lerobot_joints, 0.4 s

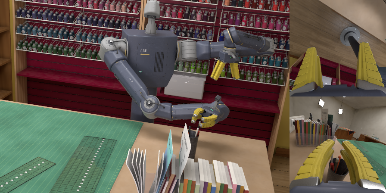R joints 57 -19 -63 59 65 145 9, 712 60 207, 67 -74 10, -74 -65 16, 20. L joints 114 71 -85 137 -110 129 -149, 344 348 279, 0 0 -100, 14 -99 0, 110. Camera 2263 -640 927, -90 26 -35, 24 97 8
{"right_j1.pos": 56.8, "right_j2.pos": -18.9, "right_j3.pos": -63.3, "right_j4.pos": 59.1, "right_j5.pos": 64.5, "right_j6.pos": 144.9, "right_j7.pos": 9.0, "right_grip.pos": 18, "left_j1.pos": 113.7, "left_j2.pos": 71.4, "left_j3.pos": -84.6, "left_j4.pos": 136.9, "left_j5.pos": -110.4, "left_j6.pos": 129.0, "left_j7.pos": -149.4, "left_grip.pos": 100}

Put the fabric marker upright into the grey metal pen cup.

{"right_j1.pos": 62.9, "right_j2.pos": -20.9, "right_j3.pos": -58.9, "right_j4.pos": 60.0, "right_j5.pos": 65.2, "right_j6.pos": 143.8, "right_j7.pos": 2.6, "right_grip.pos": 55, "left_j1.pos": 113.7, "left_j2.pos": 71.4, "left_j3.pos": -84.6, "left_j4.pos": 136.9, "left_j5.pos": -110.4, "left_j6.pos": 129.0, "left_j7.pos": -149.4, "left_grip.pos": 100}
